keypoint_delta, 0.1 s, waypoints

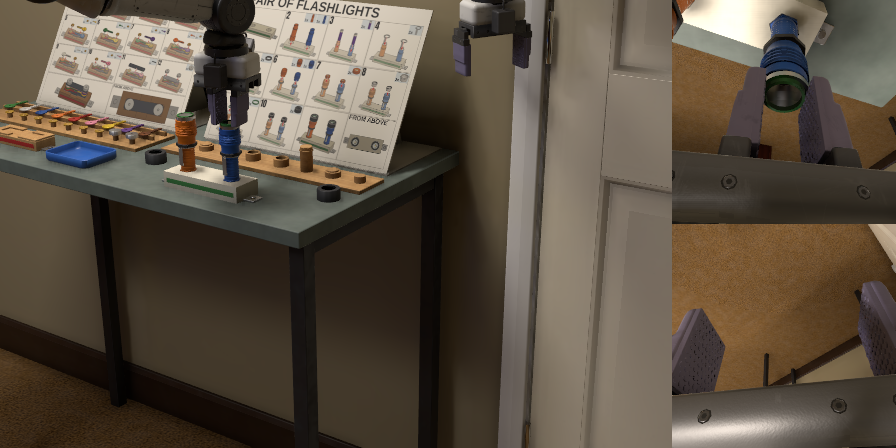R 250 402 1776, 3 100 1, 94 -3 35, 94. L -179 474 1728, -1 100 -1, 91 0 -42, 26. Base. Camera 609, 0 36 93, 100 1 0

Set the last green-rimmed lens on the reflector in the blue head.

R501500499497498500497501500 L500500500526500488474500512 B500500500
